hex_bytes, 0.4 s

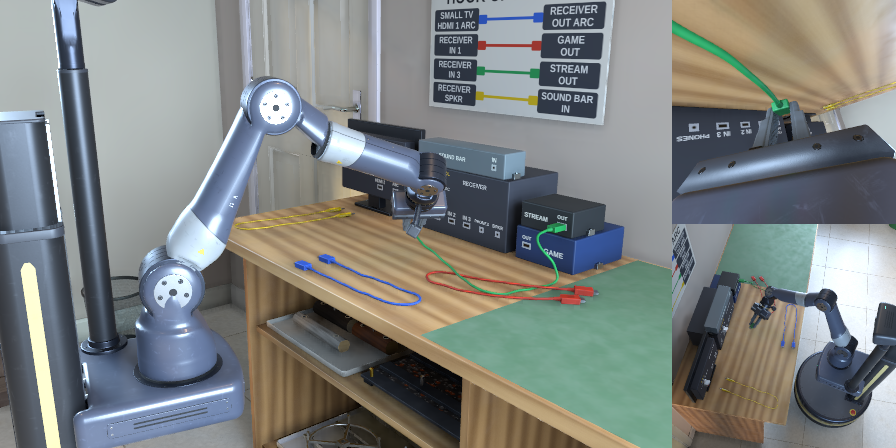R 166 415 1457, -4 67 74, -100 0 -6, 20. Base. Camera 478, 0 27 96, 100 1 0

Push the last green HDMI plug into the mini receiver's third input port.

7926DD829ABE80EA71FFF800800800
